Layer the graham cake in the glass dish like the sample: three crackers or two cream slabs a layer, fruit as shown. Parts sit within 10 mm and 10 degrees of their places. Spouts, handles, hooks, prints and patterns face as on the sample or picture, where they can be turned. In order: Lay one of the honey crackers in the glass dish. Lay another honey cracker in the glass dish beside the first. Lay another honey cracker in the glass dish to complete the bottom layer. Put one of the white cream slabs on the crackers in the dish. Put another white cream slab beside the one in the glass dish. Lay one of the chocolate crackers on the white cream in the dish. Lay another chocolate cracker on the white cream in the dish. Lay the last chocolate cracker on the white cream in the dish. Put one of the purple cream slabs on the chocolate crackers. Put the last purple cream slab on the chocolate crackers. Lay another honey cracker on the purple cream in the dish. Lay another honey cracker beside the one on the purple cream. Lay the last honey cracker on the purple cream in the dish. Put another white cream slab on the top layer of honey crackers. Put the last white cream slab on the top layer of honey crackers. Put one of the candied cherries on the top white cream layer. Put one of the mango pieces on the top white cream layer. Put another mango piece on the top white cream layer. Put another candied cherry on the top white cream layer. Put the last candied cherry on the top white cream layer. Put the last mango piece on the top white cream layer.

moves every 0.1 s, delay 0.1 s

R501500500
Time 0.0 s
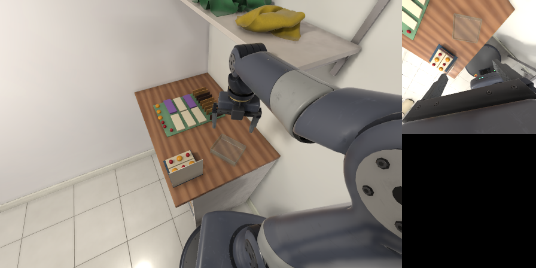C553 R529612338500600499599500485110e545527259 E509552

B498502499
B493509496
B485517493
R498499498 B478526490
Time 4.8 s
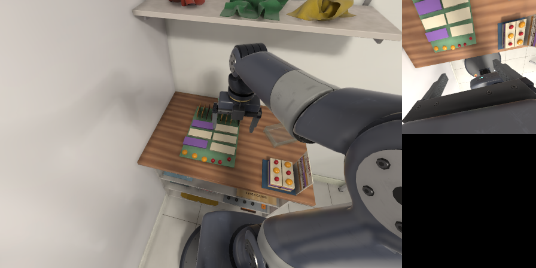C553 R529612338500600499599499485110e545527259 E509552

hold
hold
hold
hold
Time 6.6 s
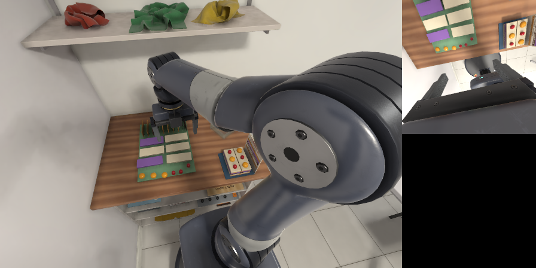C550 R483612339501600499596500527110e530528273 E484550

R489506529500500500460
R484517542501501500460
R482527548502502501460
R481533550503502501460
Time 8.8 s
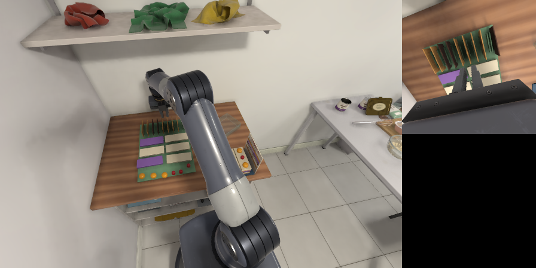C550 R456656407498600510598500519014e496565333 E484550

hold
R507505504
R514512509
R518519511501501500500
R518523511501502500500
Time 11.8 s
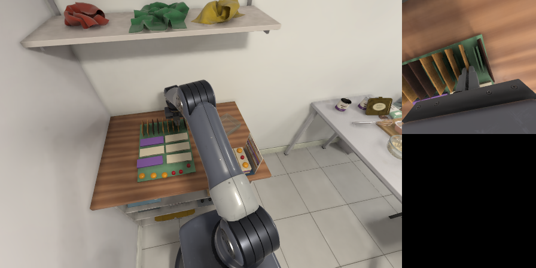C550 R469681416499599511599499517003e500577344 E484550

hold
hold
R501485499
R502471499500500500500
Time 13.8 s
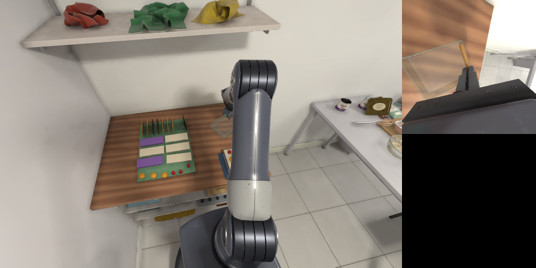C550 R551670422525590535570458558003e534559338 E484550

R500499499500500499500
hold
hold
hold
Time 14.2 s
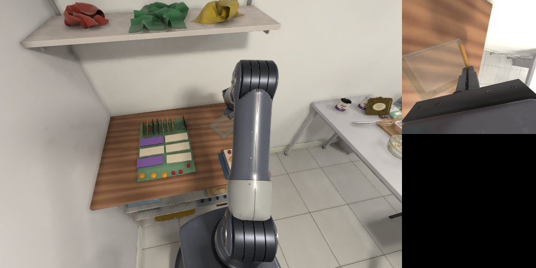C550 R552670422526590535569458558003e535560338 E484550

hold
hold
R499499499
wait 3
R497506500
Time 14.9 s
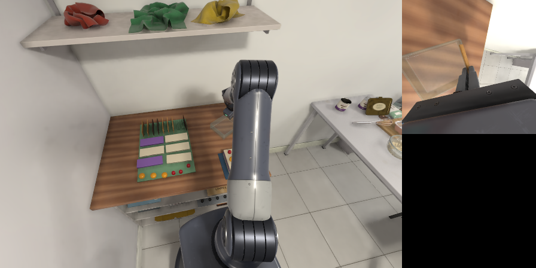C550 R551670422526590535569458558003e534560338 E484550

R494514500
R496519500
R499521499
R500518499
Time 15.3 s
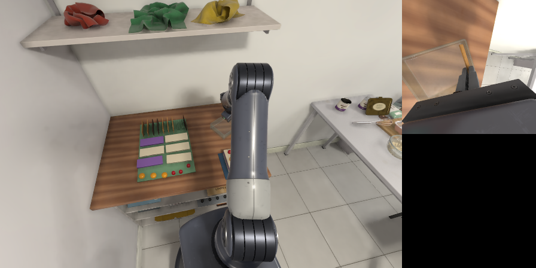C550 R550676422526590535569458558003e534563341 E484550

R500512499500499500506
R500505499
hold
hold
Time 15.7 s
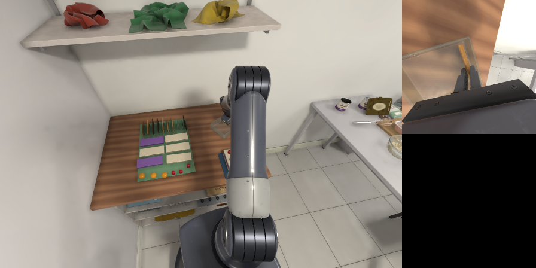C550 R550681422525590535569458559008e534566343 E484550

R500499499500500501507
R499500498
R498501497
R496502496
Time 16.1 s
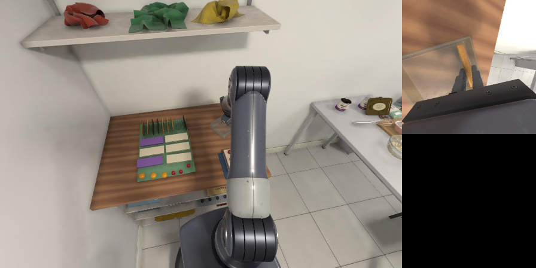C550 R549682421525590535569458559015e534566343 E484550

R496503496
R496506496
R496509496
R497507497
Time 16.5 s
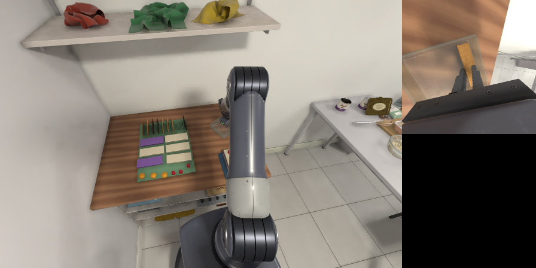C550 R547685420525590535569458559015e533567344 E484550

R497502497
R494499494
R491499491
R494499494
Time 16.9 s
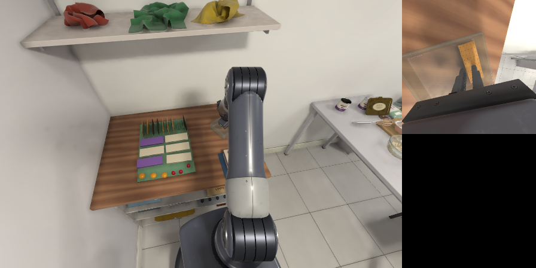C550 R545685418525590535569458559015e531566344 E484550

hold
R500499499
hold
R500497499
R500485499
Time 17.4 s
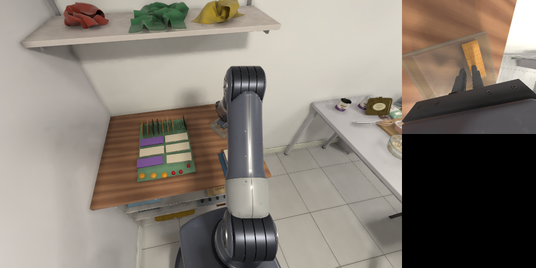C550 R544685417525590535569458559015e531566343 E484550

R498473499500501500500
R487470498499503502500
R472475498498506504500
R455484498497509507500
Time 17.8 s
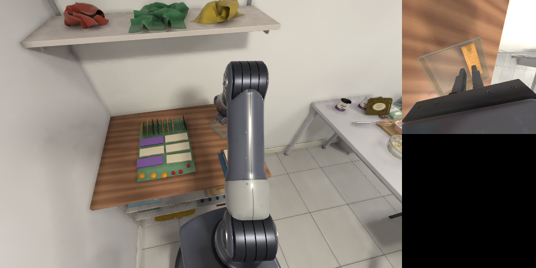C550 R538674417524591533573461556015e528560338 E484550

R442494497496511509500
R436498497495512511500
R437498497495513511500
R437497497495513510500
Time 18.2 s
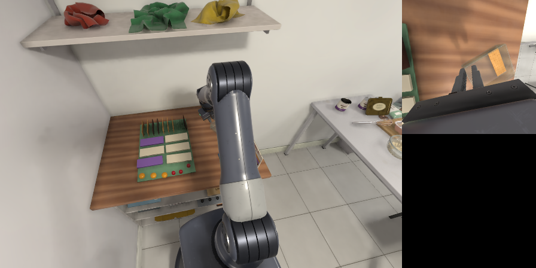C550 R515672416516596524585474545015e520561338 E484550

R436498497495512511500
R435497498495512511500
R437498498495512510500
R438501498496511509500
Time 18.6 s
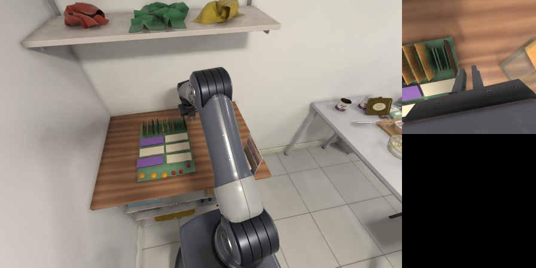C550 R487671415506599514595490529015e509566340 E484550

R442504498497508508500
R454506498499504505500
R469506499500502502500
R485504499
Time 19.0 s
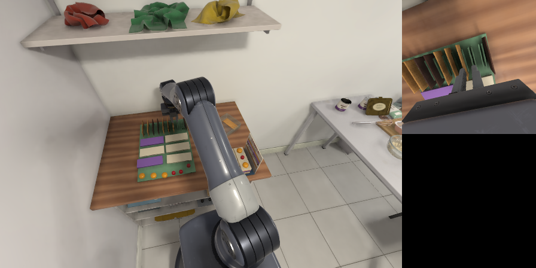C550 R464674415498599510598499519015e499574341 E484550

R496501500
hold
hold
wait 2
R502499499
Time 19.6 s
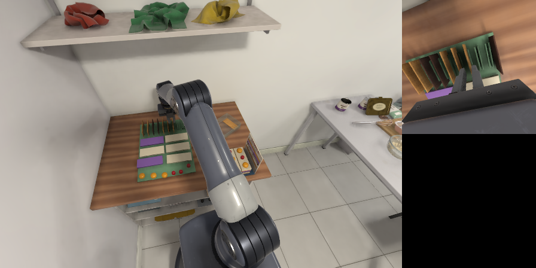C550 R462674415498599510598500519015e497576341 E484550

hold
R502499500
hold
hold
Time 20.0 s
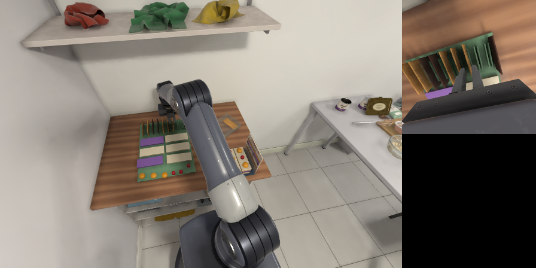C550 R462674415498599510598500519015e497576341 E484550

hold
R501502499
R502506499
R502509499
R502509499
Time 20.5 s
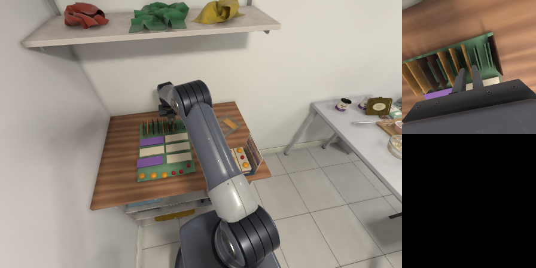C550 R462677415498599510598500519015e497577342 E484550

R501510499
R501509500
hold
R501500499
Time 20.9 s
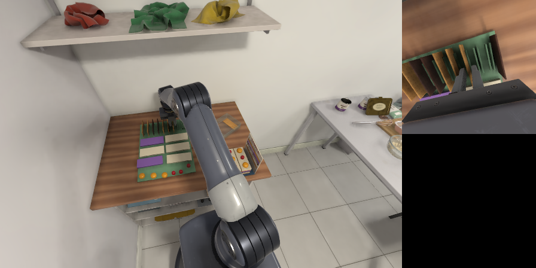C550 R463681415498599510598500519015e496579343 E484550

R500499499500500500491
hold
hold
hold
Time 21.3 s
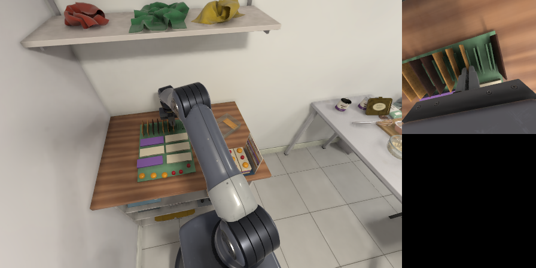C550 R462681415498599510598500519003e496579343 E484550

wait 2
R501486499
R502473499
R505466499501499500500
R512469498501497498500
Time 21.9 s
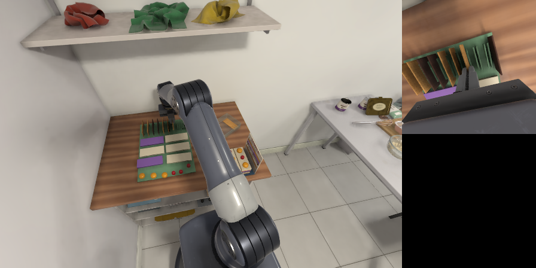C550 R463673415498599511598500519003e497576341 E484550

R531481497503492493500
R551494496505487489500
R561500496506485488500
R563501496506484487500
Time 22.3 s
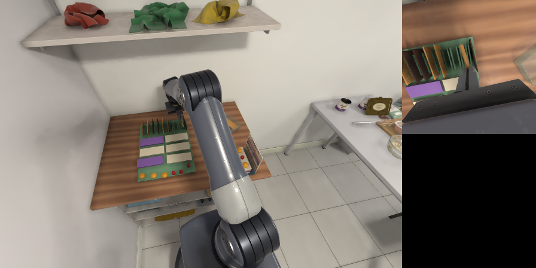C550 R478667414507598516594488533003e502567337 E484550

R563501496506484486500
R562501495506484487500
R561501495506486488500
R561502495505488490500
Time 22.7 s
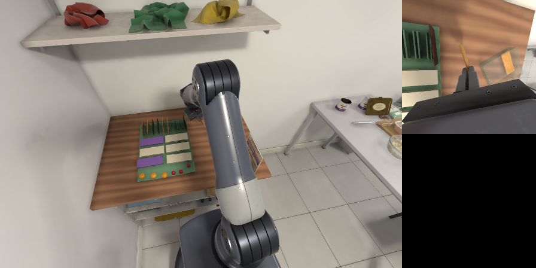C550 R505668412520594529579467552003e511558334 E484550

R559503495503492493500
R555503495502496495500
R544503495
R531502496
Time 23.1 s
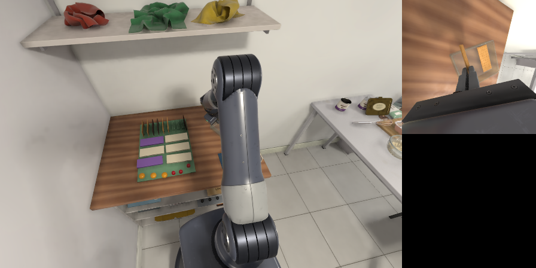C550 R531669410525590535569458558003e524554332 E484550

R517501498500500500500
hold
hold
hold
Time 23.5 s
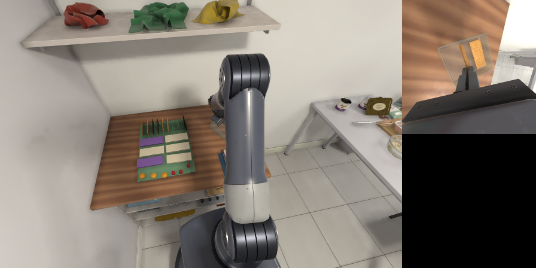C550 R536670410525590535569458558003e526554333 E484550

R500499499
hold
R499499499
hold
hold
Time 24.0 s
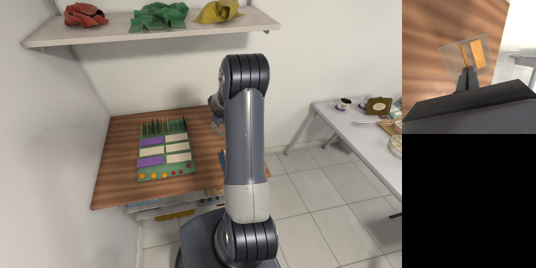C550 R535670410525590535569458558003e526554332 E484550

hold
R507506504
R514514509
R516519511
R513519510
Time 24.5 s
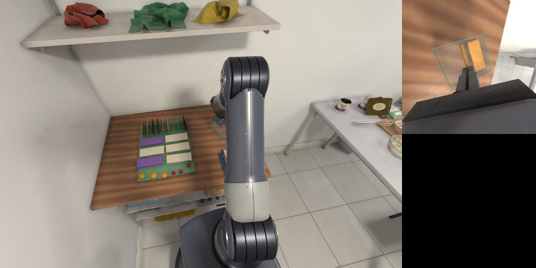C550 R539674412525590535569458558003e527556335 E484550

R509518507
R505514504500499500506
R503507501
hold
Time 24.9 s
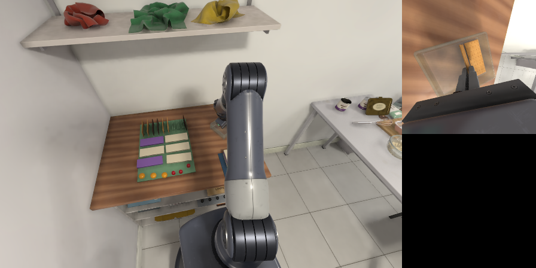C550 R542681415525590535569458559009e530563341 E484550

R500499499
R500500499501500500507
R498500498
R497500496
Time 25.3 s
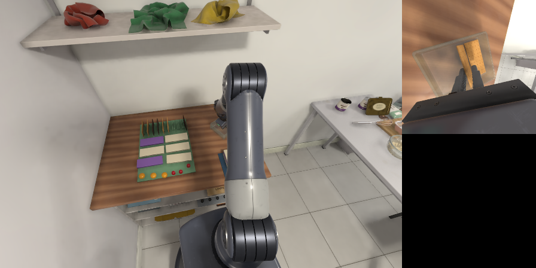C550 R542682415525590536569458559016e529562341 E484550

R497501496
R497503496
R496507496
R496510496
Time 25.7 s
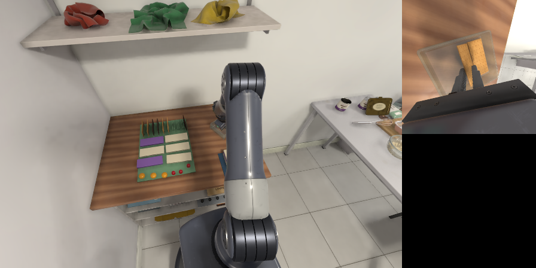C550 R541683414525590536569458559016e529562341 E484550

R497507496
R497502496
R494499494
R491499492
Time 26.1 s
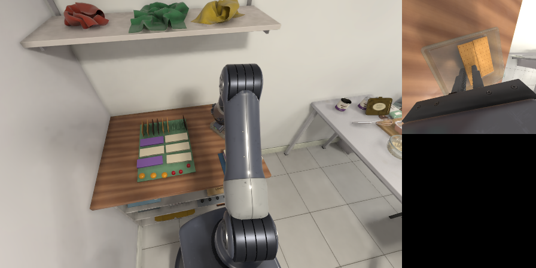C550 R538685412525590536569458559016e527563341 E484550

R494499494
hold
hold
R500486499
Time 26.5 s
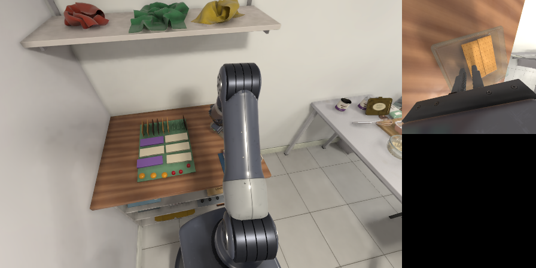C550 R537685411525590536569458559016e526563341 E484550

R498472499499501500500
R487469499499503502500
R473475500499505505500
R456484501498508508500
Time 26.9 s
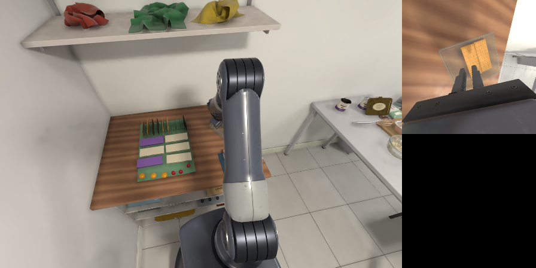C550 R531674411523591533573461556016e524557335 E484550

R442493502497511510500
R437498501496512511500
R437498501497512511500
R437497501497513512500
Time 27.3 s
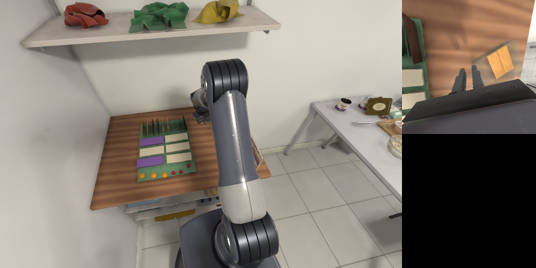C550 R508672411516595526585473546016e516558335 E484550

R436498501497513512500
R437497502497512511500
R437498502496511511500
R438501502497510510500
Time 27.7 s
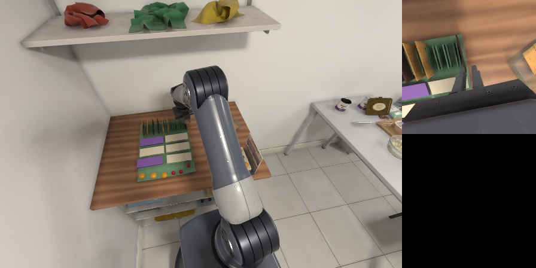C550 R476671412503598519596492527016e503565337 E484550

R444504502498508508500
R455506501499504505500
R469506501500501502500
R485503501
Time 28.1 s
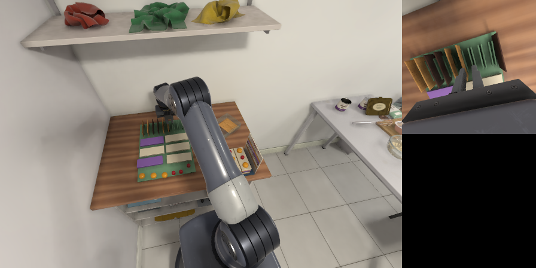C550 R458674413497599517598499520016e496572338 E484550

R496500500
hold
hold
hold
hold
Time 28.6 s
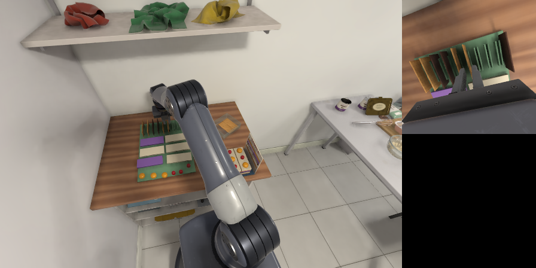C550 R455674413497599517598500520016e493574339 E484550

R502499500
hold
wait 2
R502503500500501501500
R502507499
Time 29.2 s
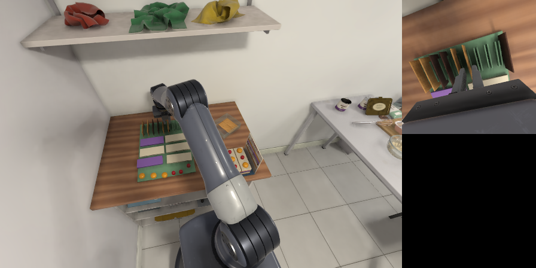C550 R456675414497599517598500519016e494575339 E484550

R501509499
R501509499
R501509500
R501508500
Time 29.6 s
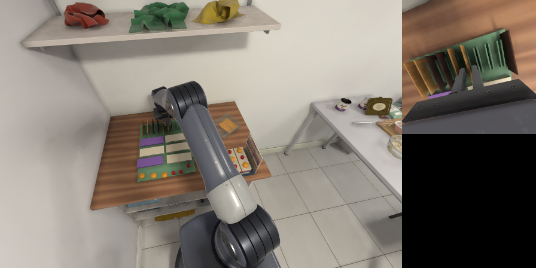C550 R456679413496599517598500519016e493576340 E484550

hold
R501501499
R501499499500500500491
R501499499
